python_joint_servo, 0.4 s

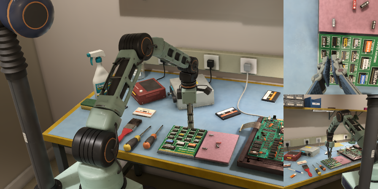R joints -14 52 -11 76 11 53 57, 626 71 884, 0 0 -100, -83 -55 1, 6. Torso joints 378. Base. Camera -585 -769 1815, 65 60 -46, 63 -77 -10
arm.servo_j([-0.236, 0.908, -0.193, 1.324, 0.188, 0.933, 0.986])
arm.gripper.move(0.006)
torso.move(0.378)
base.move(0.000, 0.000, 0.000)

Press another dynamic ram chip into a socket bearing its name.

arm.servo_j([-0.314, 0.907, -0.250, 1.370, 0.252, 0.908, 1.251])
arm.gripper.move(0.000)
